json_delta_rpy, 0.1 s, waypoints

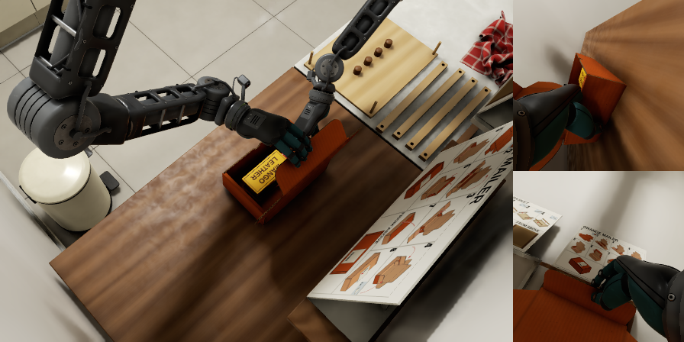R 280 -92 255, 69 42 -59, 60 12 79, 0, tips 19 43 123, 29 55 126, 6 54 127, -13 53 124. L 206 34 20, 56 3 -82, -10 99 -3, 4, tips 13 -44 123, 20 -63 124, 4 -62 124, -13 -62 121. Base. Camera 580 -443 1079, -34 27 -90, 53 84 5

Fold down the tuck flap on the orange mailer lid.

{"right": {"position": {"x": 4.1, "y": 2.9, "z": -30.5}, "rotation": {"roll": 2.7, "pitch": -13.5, "yaw": -0.8}, "thumb": {"thumb_x": -0.1, "thumb_y": 25.0, "thumb_z": -12.6}, "index": {"index_x": -8.8, "index_y": -16.1, "index_z": -7.4}, "middle": {"middle_x": -1.2, "middle_y": -12.5, "middle_z": -6.3}, "ring": {"ring_x": 1.8, "ring_y": -8.7, "ring_z": -3.7}}, "left": {"position": {"x": -0.9, "y": 1.7, "z": -3.6}, "rotation": {"roll": 0.4, "pitch": -0.3, "yaw": 0.0}, "grip": 0.00, "thumb": {"thumb_x": 4.0, "thumb_y": -24.3, "thumb_z": -12.1}, "index": {"index_x": -0.1, "index_y": 11.8, "index_z": -3.9}, "middle": {"middle_x": 0.9, "middle_y": 6.8, "middle_z": -3.2}, "ring": {"ring_x": 0.9, "ring_y": 4.0, "ring_z": -1.4}}, "base": {"forward": 0.0, "left": 0.1, "turn_left": 0.0}}
